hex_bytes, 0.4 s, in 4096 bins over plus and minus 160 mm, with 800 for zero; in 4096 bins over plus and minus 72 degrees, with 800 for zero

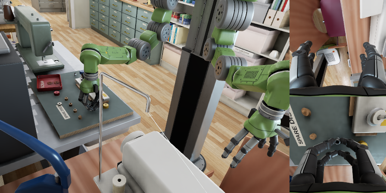R -181 579 817, 0 100 0, 80 0 60, 8, tips 18 -12 146, 18 12 146, -18 6 144, -18 -6 144. L 366 444 458, 0 100 0, -93 0 -38, 126, tips 18 74 147, 18 -74 147, -18 -74 147, -18 74 147. Base. Camera 625, 6 52 85, 99 -12 0

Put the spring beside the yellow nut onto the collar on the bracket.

8A88DF505800800800FFF800800800800800800800800800800800800800800800800800800000800800800800800800800800800800800800800800800
